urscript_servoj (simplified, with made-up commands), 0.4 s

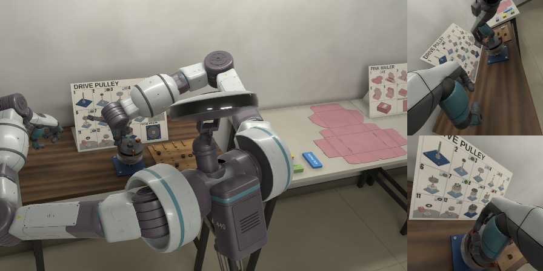R joints 130 25 -112 110 66 -100 136, 701 -64 123, 3 -5 -100, 62 -78 6, 0, tips 24 43 133, 28 71 136, 9 56 79. L joints 86 42 -43 87 90 -84 -43, 784 217 152, 0 0 -100, -22 98 0, 17, tips 24 -32 134, 26 -84 135, 9 -55 93. Torso joints 427. Camera -622 759 1326, 58 -57 -59, -62 -77 13
right: servoj([2.2639, 0.4407, -1.9586, 1.9279, 1.1529, -1.7376, 2.3803])
right: rq_move(255)
right: set_thumb([0.024, 0.043, 0.133])
right: set_index([0.028, 0.071, 0.136])
right: set_middle([0.009, 0.056, 0.079])
left: servoj([1.4965, 0.7393, -0.7464, 1.5193, 1.5764, -1.4727, -0.7590])
left: rq_move(219)
left: set_thumb([0.024, -0.032, 0.134])
left: set_index([0.026, -0.084, 0.135])
left: set_middle([0.009, -0.055, 0.093])
set_torso([0.427])

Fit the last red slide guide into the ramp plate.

right: servoj([2.2517, 0.4359, -1.9611, 1.9207, 1.1481, -1.7388, 2.3905])
right: rq_move(254)
right: set_thumb([0.025, 0.049, 0.130])
right: set_index([0.029, 0.065, 0.133])
right: set_middle([0.009, 0.055, 0.080])
left: rq_move(218)
left: set_thumb([0.024, -0.031, 0.133])
left: set_index([0.025, -0.084, 0.135])
